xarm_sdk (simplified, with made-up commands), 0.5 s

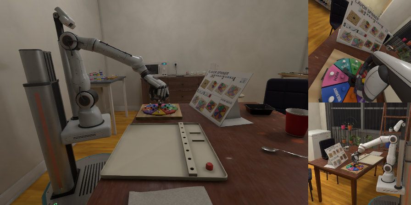R 519 -131 73, 0 0 -100, 79 -61 0, 2, tips 24 50 154, 26 82 156, 9 64 89, -14 60 80, -31 60 72. Base. Camera 214 -1045 336, 27 93 -26, 96 -29 -4
arm.set_servo_cartesian([519.0, -131.1, 73.1, -179.9, 0.1, 52.3])
arm.set_gripper_position(10)
arm.move_thumb(24.4, 49.9, 154.2)
arm.move_index(25.7, 81.6, 155.9)
arm.move_middle(9.2, 64.0, 88.5)
arm.move_ring(-14.1, 60.2, 80.0)
arm.move_little(-31.3, 59.8, 72.4)
base.move(0.0, 0.0, 0.0)

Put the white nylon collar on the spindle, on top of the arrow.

arm.set_servo_cartesian([519.5, -130.9, 64.7, -179.9, 0.1, 52.3])
arm.set_gripper_position(0)
arm.move_thumb(26.2, 63.0, 147.8)
arm.move_index(27.7, 69.1, 149.5)
arm.move_middle(9.2, 64.0, 88.4)
arm.move_ring(-14.3, 60.6, 79.9)
arm.move_little(-30.8, 59.8, 72.3)
